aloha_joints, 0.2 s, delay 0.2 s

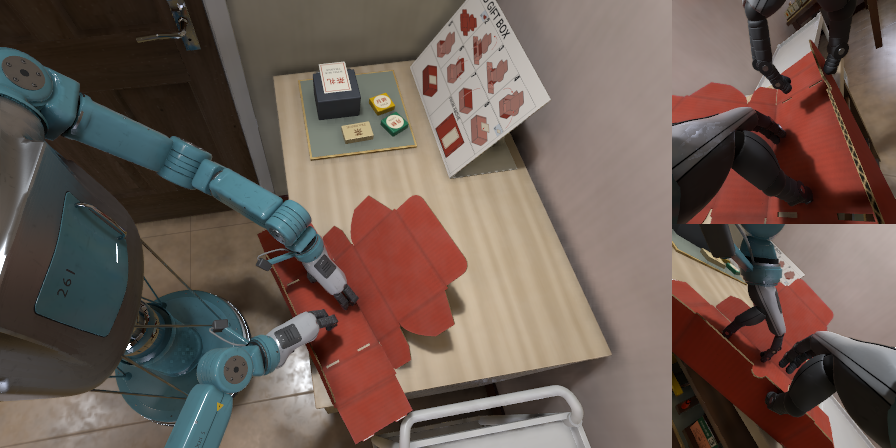R joints 59 43 -85 112 11 -49 66, 494 -95 892, 25 12 -96, 86 43 28, 44, tips 15 22 123, 21 80 125, 4 81 125. L joints 40 6 -43 77 28 -61 -2, 535 3 837, 2 -1 -100, -75 67 -2, 81, tips 15 2 124, 21 -95 126, 4 -94 126. Torso joints 346. Base. Camera 527 -261 1704, 4 45 -89, 100 -7 1
[0.702, 0.108, -0.747, 1.342, 0.492, -1.072, -0.036, 0.85, 0.015, 0.002, 0.124, 0.021, -0.095, 0.126, 0.004, -0.094, 0.126, 1.035, 0.753, -1.487, 1.957, 0.185, -0.854, 1.145, 0.46, 0.015, 0.022, 0.123, 0.021, 0.080, 0.125, 0.004, 0.081, 0.125, 0.346, 0.000, 0.000, 0.000]

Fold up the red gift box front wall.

[0.709, 0.100, -0.752, 1.299, 0.506, -1.074, -0.051, 0.83, 0.014, -0.005, 0.125, 0.021, -0.095, 0.126, 0.004, -0.104, 0.127, 0.873, 0.855, -1.424, 2.082, -0.107, -0.814, 1.271, 0.52, 0.015, 0.014, 0.125, 0.021, 0.080, 0.125, 0.004, 0.080, 0.125, 0.345, 0.000, 0.000, 0.000]
